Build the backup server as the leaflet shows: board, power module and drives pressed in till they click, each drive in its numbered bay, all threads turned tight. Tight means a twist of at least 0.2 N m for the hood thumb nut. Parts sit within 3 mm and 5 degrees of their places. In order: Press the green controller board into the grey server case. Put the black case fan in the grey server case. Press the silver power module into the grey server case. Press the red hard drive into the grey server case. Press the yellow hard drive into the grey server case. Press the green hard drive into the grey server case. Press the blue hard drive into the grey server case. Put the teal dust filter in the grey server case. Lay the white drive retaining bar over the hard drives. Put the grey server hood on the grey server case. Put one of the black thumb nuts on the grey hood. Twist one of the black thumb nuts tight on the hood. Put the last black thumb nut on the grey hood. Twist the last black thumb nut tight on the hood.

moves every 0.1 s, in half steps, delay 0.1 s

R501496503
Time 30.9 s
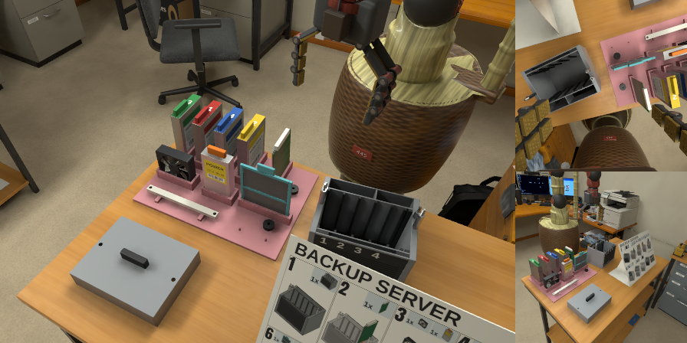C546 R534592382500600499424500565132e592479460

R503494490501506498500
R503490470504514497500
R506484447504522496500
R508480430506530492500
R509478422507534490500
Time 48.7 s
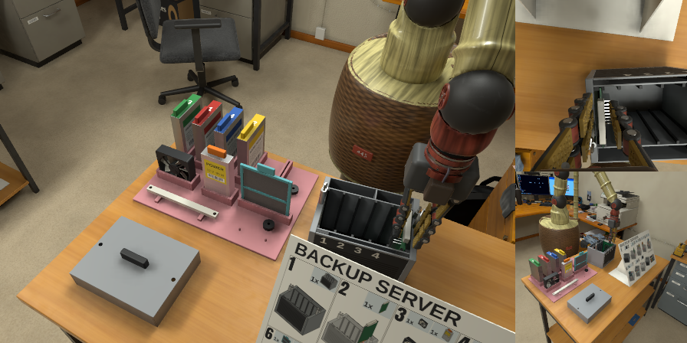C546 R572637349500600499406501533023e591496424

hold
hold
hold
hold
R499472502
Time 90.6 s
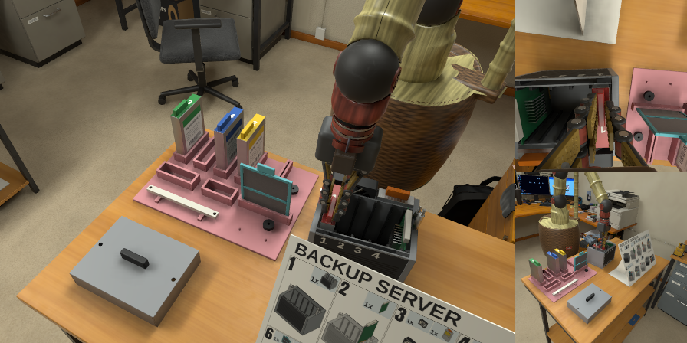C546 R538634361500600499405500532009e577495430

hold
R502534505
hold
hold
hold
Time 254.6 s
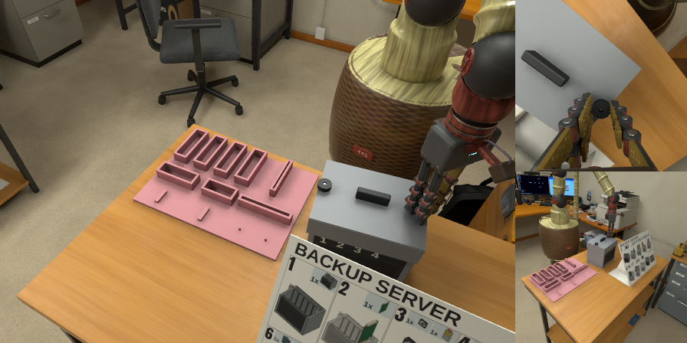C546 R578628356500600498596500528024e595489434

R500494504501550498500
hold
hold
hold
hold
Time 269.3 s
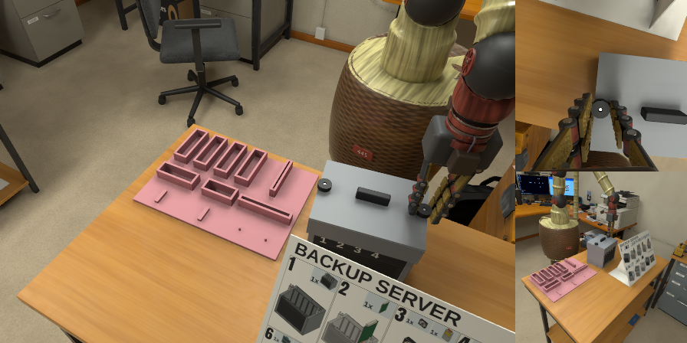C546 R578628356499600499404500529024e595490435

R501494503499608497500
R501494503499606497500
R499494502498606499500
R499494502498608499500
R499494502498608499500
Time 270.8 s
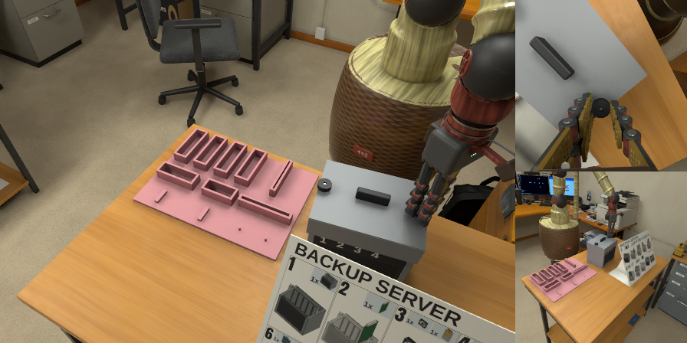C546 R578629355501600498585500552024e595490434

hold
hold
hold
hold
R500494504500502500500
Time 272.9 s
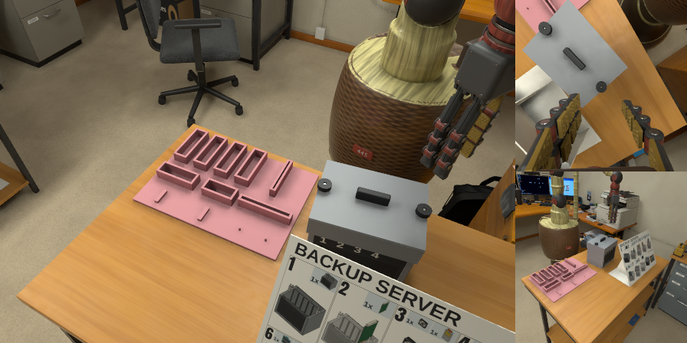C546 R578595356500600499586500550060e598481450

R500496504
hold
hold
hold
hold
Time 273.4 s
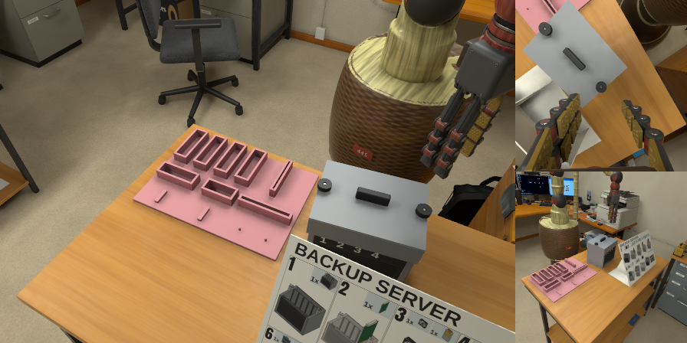C546 R578595356500600499586500550060e598481450

hold
hold
hold
hold
hold
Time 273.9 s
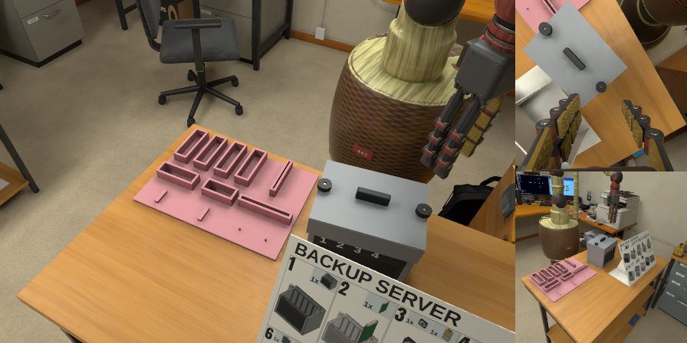C546 R578595356500600499586500550060e598481450

hold
hold
hold
hold
hold
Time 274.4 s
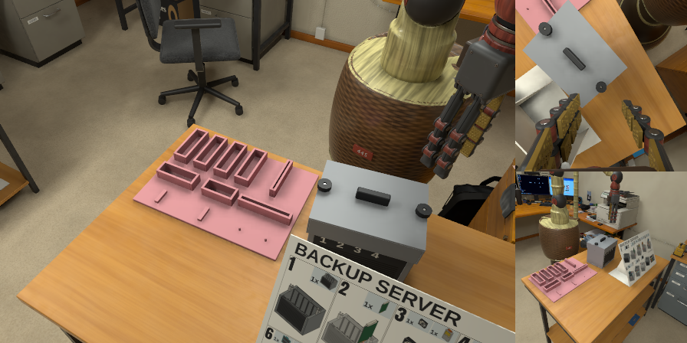C546 R578595356500600499586500550060e598481450

done
